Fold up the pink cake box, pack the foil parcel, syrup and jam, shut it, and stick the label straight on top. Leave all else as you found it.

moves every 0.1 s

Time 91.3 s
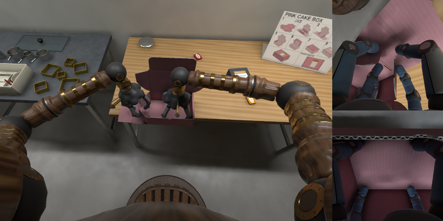C559 R516695368499600500432499573152t500418679i581500678m501589678r412499679e613610332 L465690369521598499402521504047t500537678i540501681m500470678r460501681e370625305

Rt500503500m499494500r490502499 Li505499503
Rt500503500i514500500m500493501r492502500 Li500498500r500499500
Ri510500500m500494501r493502500 Li498498499r502498499
Rt500503500i506500501r495501500 L502500500500500499500i496498498r504498498
Ri502501501m500495500r497502500 L504500500500500495500i496499497r504498497
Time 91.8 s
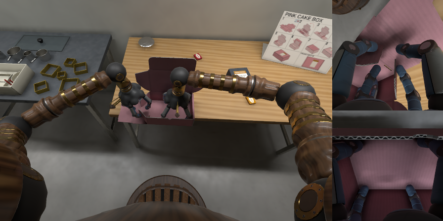C559 R516695368500600501432499574145t500419679i592499678m500584679r412499679e613610332 L465690369522598499403522504056t500538679i543500683m500462679r458500682e370625304

Ri499501501m500494500r498502500 L507500499500500490500i495499497r504499497
Rt500504500i496501501m500493500r500502500 L508500498499500488500i496499497r504499497
Ri494501501r501502500 L510500498499500487500i496498497
Ri491501502m500493501r503502501 L517499499499500486500r503498498
Ri489501501r505502501 L525499499499500486500
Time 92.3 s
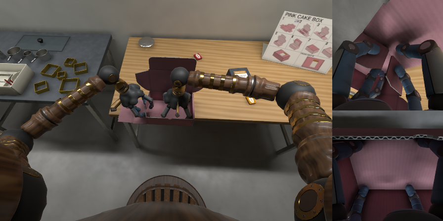C559 R516695368500600500432500573144t500419678i592500678m500583678r412499678e613610332 L473689369544590498411545504056t500538679i537501678m500462679r463501678e370632295

Ri486501501m500492501r507502501 L532499499500500490500r501498499e512512499
Rt500505500i484501501r508502501 L534498498t500502500i503498500m500498500r497498500
Rt500506501i482501502m500491502r510503502 L534494498i504498500m500497500r496498500
Rt500507501i482501502r512503502 L531488498t500502500i505497501r495498501
Rt500508501i481501502m500490502r513503502 L515476496i506497501r495498501
